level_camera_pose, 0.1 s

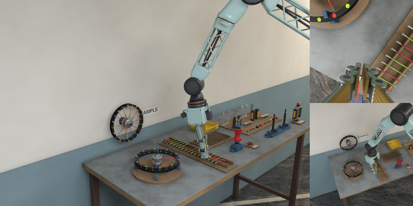R 238 653 1375, 17 98 -9, 40 2 91, 5. Base. Camera 733, 0 28 96, 100 0 0
R560663594517598491540502591005 B500500500

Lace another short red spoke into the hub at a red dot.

R557663599510598483572505570000
